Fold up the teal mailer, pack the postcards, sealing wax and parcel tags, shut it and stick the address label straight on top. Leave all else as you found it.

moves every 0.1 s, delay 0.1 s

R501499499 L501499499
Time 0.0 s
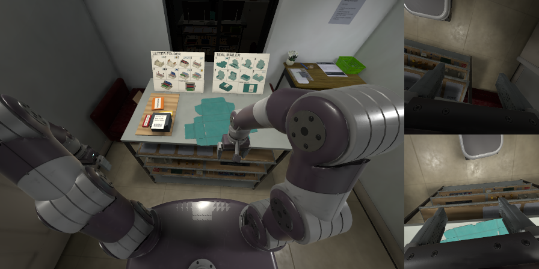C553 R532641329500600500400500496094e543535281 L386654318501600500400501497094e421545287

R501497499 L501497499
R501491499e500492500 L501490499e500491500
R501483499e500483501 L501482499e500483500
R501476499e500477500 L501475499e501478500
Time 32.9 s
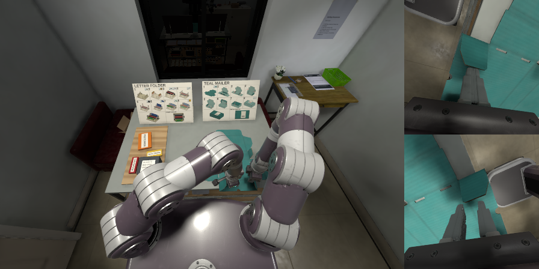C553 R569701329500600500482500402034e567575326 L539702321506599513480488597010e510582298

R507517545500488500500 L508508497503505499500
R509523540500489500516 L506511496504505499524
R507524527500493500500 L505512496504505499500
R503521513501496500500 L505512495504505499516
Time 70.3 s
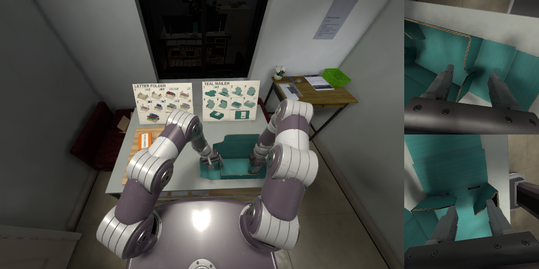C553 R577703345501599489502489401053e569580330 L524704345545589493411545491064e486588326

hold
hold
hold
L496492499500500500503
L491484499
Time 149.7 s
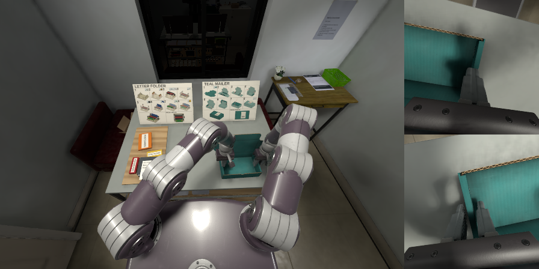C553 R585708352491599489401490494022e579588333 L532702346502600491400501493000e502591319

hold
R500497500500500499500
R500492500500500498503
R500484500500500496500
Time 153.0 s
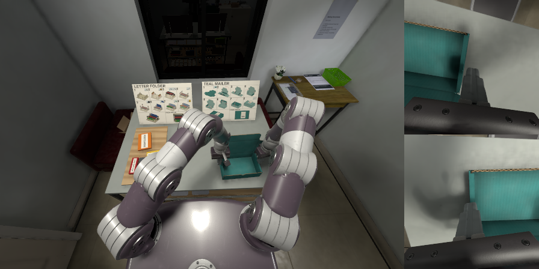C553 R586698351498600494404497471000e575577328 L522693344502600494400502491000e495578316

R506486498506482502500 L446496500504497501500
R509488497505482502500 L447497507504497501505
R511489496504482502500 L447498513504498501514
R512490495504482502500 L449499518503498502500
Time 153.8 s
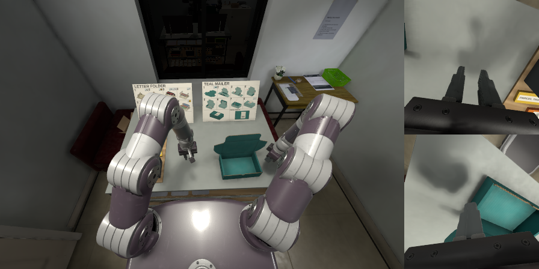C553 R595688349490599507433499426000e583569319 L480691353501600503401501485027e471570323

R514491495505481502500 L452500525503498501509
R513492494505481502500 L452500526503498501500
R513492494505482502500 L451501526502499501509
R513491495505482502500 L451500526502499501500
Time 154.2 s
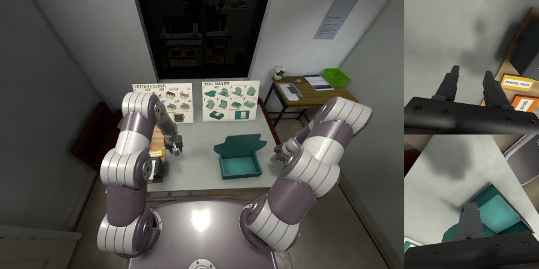C553 R601685347484598511455503411000e589568314 L460691364501600506402502483045e457572327

R513491495505482502500 L451500525503498502509
R513491495505482502500 L451501525503498502500
R513492495504482503500 L452500525503498501509
R513492495504482503500 L452500525
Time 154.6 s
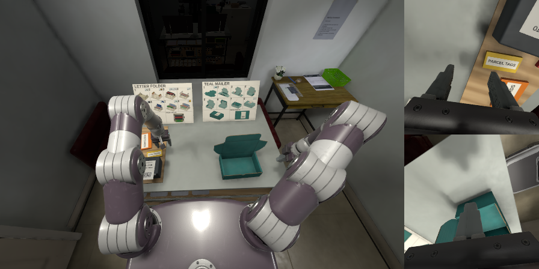C553 R607681345478597514480509402000e593568310 L440692375499600509402501481063e445577330

R512492495505483502500 L451500526503499501510
R509494496504487501500 L451501526503498501500
R506496496503492501500 L451500525503498501508
R502497498501496501500 L452500524503498501500
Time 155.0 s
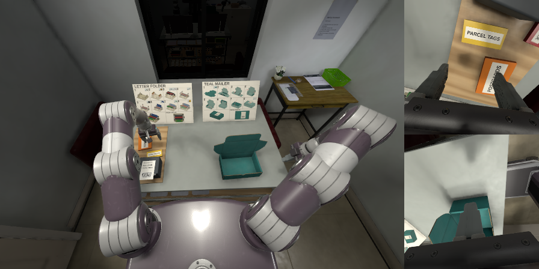C553 R612678343471595513504515401000e597569307 L421692386499599512402502479082e433585332

L455500524503499501504
L464500518502499501500
L475500512
L488500506
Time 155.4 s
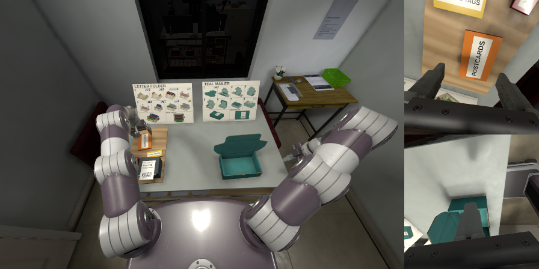C553 R613678343470595513507516402000e598570307 L403693396498599515403502477094e424597333

L496499501
L499499499
hold
hold
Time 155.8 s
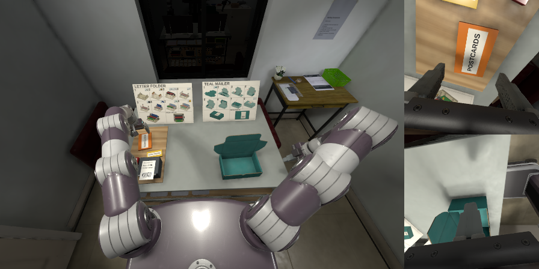C553 R613678343470595513507516402000e598570307 L400693398498599515403502477094e423600333

L500508500500500503500
L501518501499500506500
L502531502498500509500
L502538503498500511500
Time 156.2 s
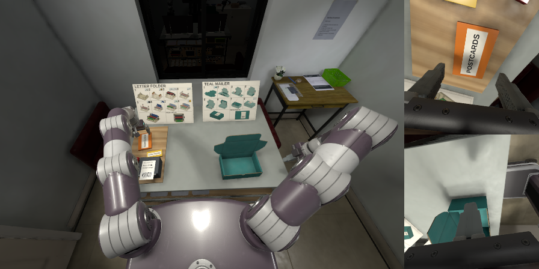C553 R613678343470595513507516402000e598570307 L400697398494599514403497477094e424603334

L502535501499500509500
L500526500500500504500
L497517499
L496512498
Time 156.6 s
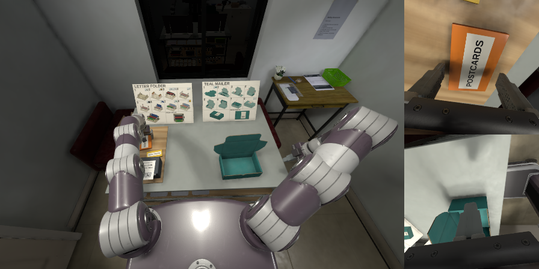C553 R613678343470595513507516402000e598570307 L401711399483598512404486477094e428617335

L496508498502500495500
L497506498503500490500
L498505498503500489500
L498503499502500491500
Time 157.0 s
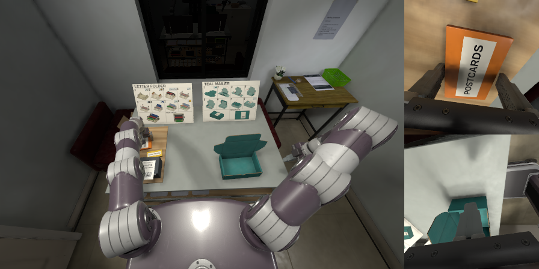C553 R613678343470595513507516402000e598570307 L399715399489598514403493477094e425623334

hold
hold
hold
L500499498501500500490
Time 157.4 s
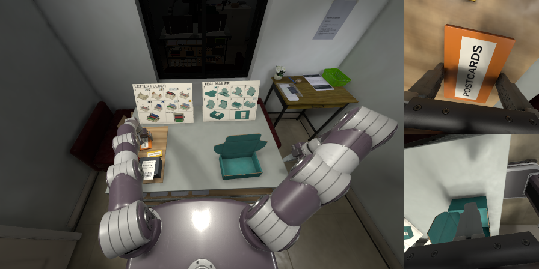C553 R613678343470595513507516402000e598570307 L399716399497599515403501477094e423627333

hold
hold
hold
hold
L500499499500500500494
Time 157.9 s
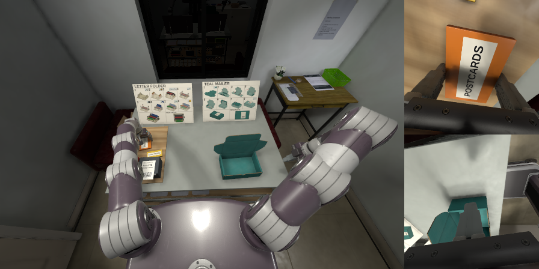C553 R613678343470595513507516402000e598570307 L399716399497599516403501477088e423626333

hold
hold
hold
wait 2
L501498497
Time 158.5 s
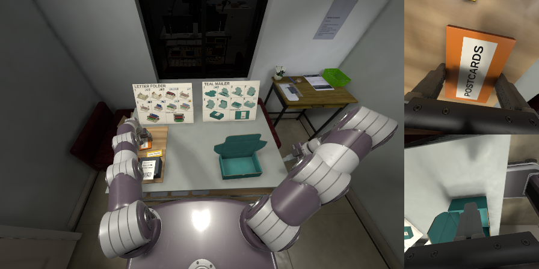C553 R613678343470595513507516402000e598570307 L399716399497599516403501477088e423626333

hold
hold
hold
L500490498
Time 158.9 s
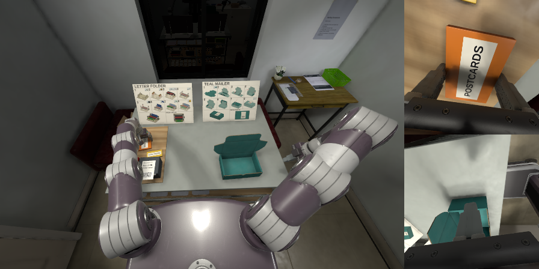C553 R613678343470595513507516402000e598570307 L399716398497599516403501477088e423625333

L500479497
L500464495
L500452494
L501445494
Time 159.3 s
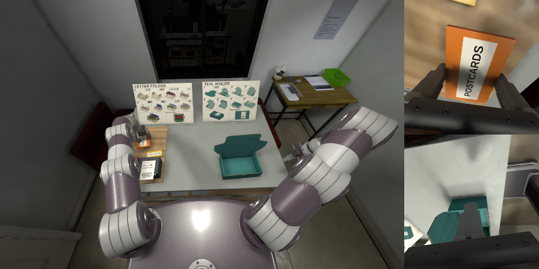C553 R613678343470595513507516402000e598570307 L399706398497599517403501477088e423614334

L504447492
L517463485498496499500
L532481477498492498500
L542494472498490498500
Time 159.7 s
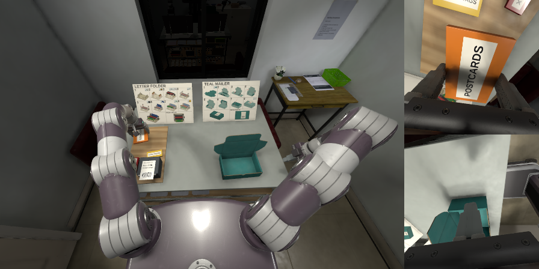C553 R613678343470595513507516402000e598570307 L404688393497599515404501473088e425592332

L546498471498489498500
L547500470498489498500
L546501470498489498500
L546501470497489498500
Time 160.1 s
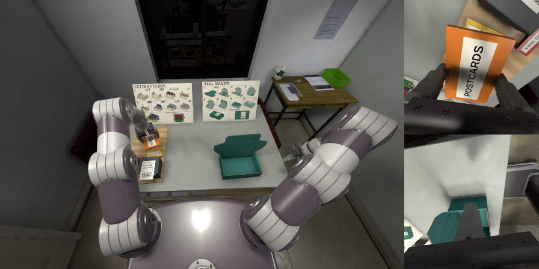C553 R613678343470595513507516402000e598570307 L423687381496599513409502458088e434579329

L546501471497489498500
L547501471498488498500
L546502470498488498500
L546501470498489497500
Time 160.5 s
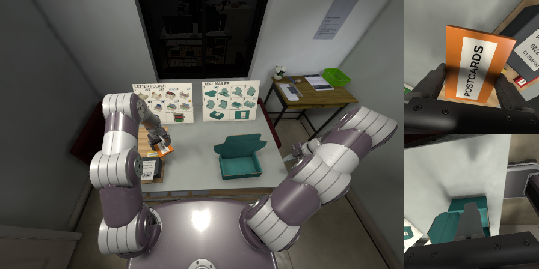C553 R613678343470595513507516402000e598570307 L443688369496599510418502443088e446572326

L546501470498489497500
L546501470498489498500
L546502470498489498500
L547501470498489498500
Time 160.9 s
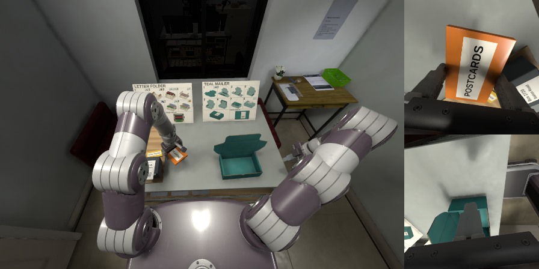C553 R613678343470595513507516402000e598570307 L462688357497600507428503430088e458568323

L547501470498488498500
L546501470498488498500
L546502471498489497500
L548502474498488497500
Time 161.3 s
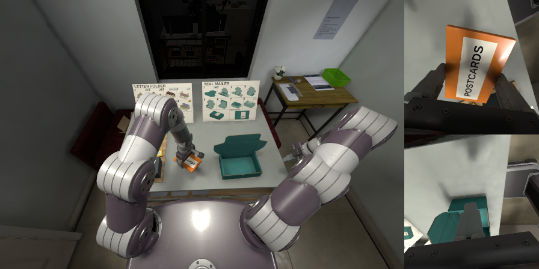C553 R613678343470595513507516402000e597570307 L482689345498600504441502419088e472567318

R499499499 L550502478498487498500
L552503484499486499500
L553504489500486499500
L553505496501485499500
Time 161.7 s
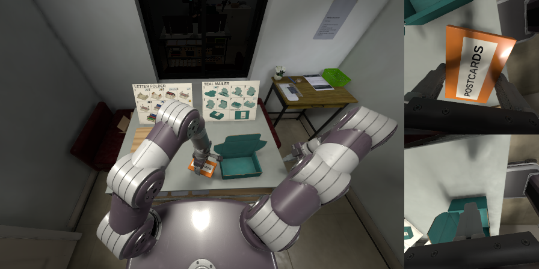C553 R613678343470595513507516402000e597570307 L503690338498600503458501409088e486568313

L553505501501485499500
L553505506501485500500
L553505510502484501500
L552506512502484501500
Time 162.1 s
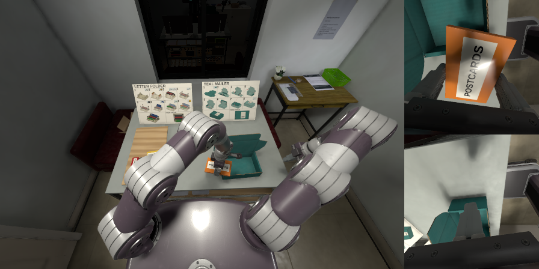C553 R613678343470595513507516402000e597570307 L525693339496600503479502402088e498576310

L551506512502484500500
L551506512503485500500
L548505511503486500500
L538504508502488500500
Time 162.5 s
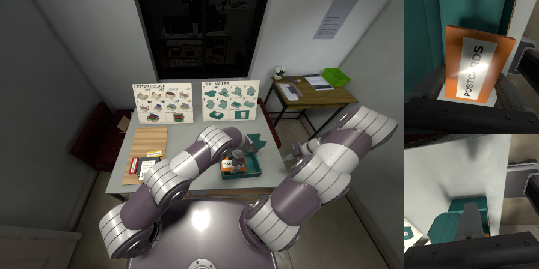C553 R613678343470595513507516402000e597570307 L546695344493600505501505400088e509589309

L526503506501492500500
L513501502501496500500
hold
hold
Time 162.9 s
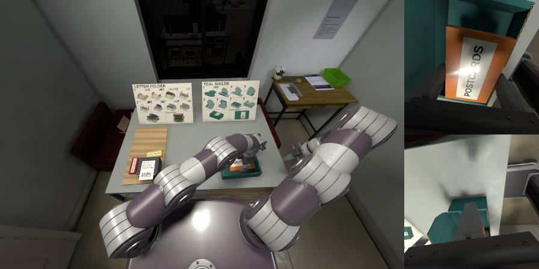C553 R612678343470595513507516402000e597569307 L556697347492599506511507401088e514601308

hold
hold
hold
L498499500
hold
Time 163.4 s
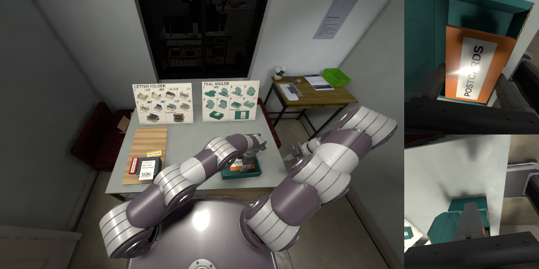C553 R613678343470595513507516402000e597570307 L556697347492599506511507401088e514601308

hold
hold
L493502501
L488507503499500501500
L488518503498500502500
